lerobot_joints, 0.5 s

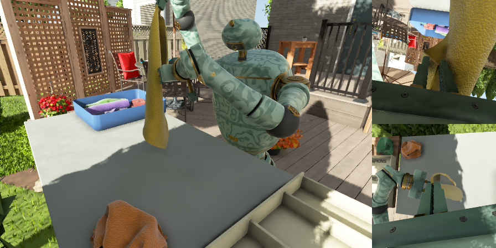R joints 165 2 -95 39 -103 124 -13, 560 -32 1310, 50 21 -84, 27 -96 -8, 3. L joints 102 26 -53 85 149 -87 -15, 557 -8 1076, -18 -89 -41, 98 -20 0, 19. Torso joints 150. Base. Camera 975 620 1232, -58 -72 -39, -78 62 1
{"right_j1.pos": 165.4, "right_j2.pos": 2.3, "right_j3.pos": -95.4, "right_j4.pos": 39.5, "right_j5.pos": -103.2, "right_j6.pos": 123.7, "right_j7.pos": -12.8, "right_grip.pos": 2, "left_j1.pos": 101.8, "left_j2.pos": 25.9, "left_j3.pos": -52.7, "left_j4.pos": 84.5, "left_j5.pos": 149.4, "left_j6.pos": -87.2, "left_j7.pos": -15.2, "left_grip.pos": 17, "t1.pos": 150.4, "forward.pos": 0.0, "left.pos": 0.0, "turn_left.pos": 0.0}

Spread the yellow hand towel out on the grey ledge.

{"right_j1.pos": 165.4, "right_j2.pos": 2.4, "right_j3.pos": -95.4, "right_j4.pos": 39.5, "right_j5.pos": -103.2, "right_j6.pos": 123.6, "right_j7.pos": -12.8, "right_grip.pos": 0, "left_j1.pos": 101.8, "left_j2.pos": 25.8, "left_j3.pos": -52.7, "left_j4.pos": 84.4, "left_j5.pos": 149.4, "left_j6.pos": -87.3, "left_j7.pos": -15.2, "left_grip.pos": 8, "t1.pos": 150.4, "forward.pos": 0.0, "left.pos": -0.1, "turn_left.pos": 0.0}
